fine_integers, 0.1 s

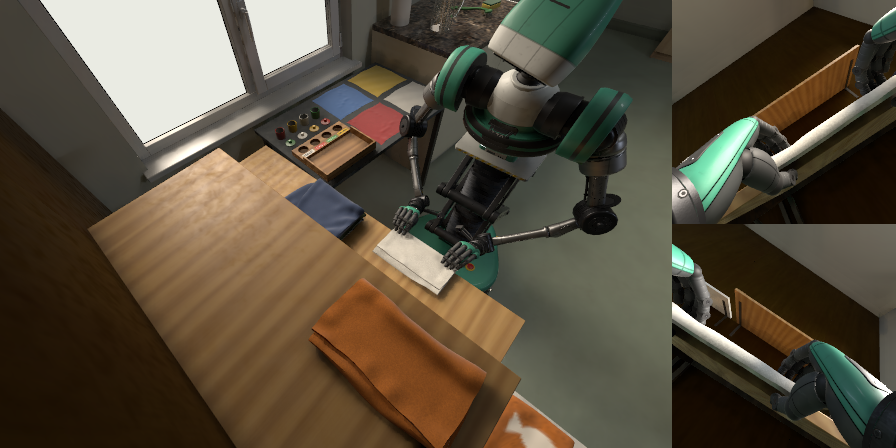R 446 -92 1, 96 17 -24, 23 9 97, 28, tips 15 25 124, 21 68 125, 4 68 125, -12 66 122, -27 75 110. L 451 90 -2, 95 -17 -24, -23 9 -97, 27, tips 15 -25 125, 21 -68 126, 4 -67 126, -13 -68 122, -28 -70 109. Base. Camera 1034 194 949, -39 -43 -81, -68 73 -6
44617,-9193,125,12403,15509,11718,2838,1544,2454,12431,2089,6825,12527,426,6758,12524,-1231,6626,12166,-2736,7513,10963,45093,9004,-171,-12345,15583,-11651,2750,1516,-2509,12469,2105,-6806,12626,405,-6713,12603,-1300,-6801,12182,-2771,-7012,10941,0,0,0

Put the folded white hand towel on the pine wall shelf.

44533,-9281,331,12408,15514,11715,2052,1544,2854,12431,2089,6328,12527,426,6257,12525,-1231,6127,12166,-2734,7273,10963,45014,9051,-18,-12365,15617,-11613,1642,1515,-3007,12469,2105,-6006,12521,405,-6015,12508,-1250,-6203,12182,-2771,-6515,10941,-22,1,0
